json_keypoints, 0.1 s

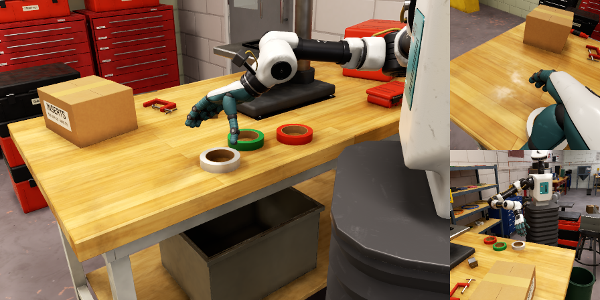R 444 -283 118, 25 41 -88, 90 -44 5, 96, tips 15 -24 116, 21 118 117, 4 118 118, -13 118 114, -28 116 94. Camera 138 542 490, 28 -86 -43, -96 -29 -4
{"arm": {"points": [413.6, -331.6, 223.1, 391.7, -257.3, 114.7, 495.6, -308.6, 120.6], "thumb": [15.5, -24.1, 116.3], "index": [21.3, 117.9, 116.9], "middle": [3.9, 118.5, 118.0], "ring": [-12.8, 118.5, 114.2], "little": [-28.2, 115.8, 93.6]}}

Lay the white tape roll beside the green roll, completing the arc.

{"done": true}
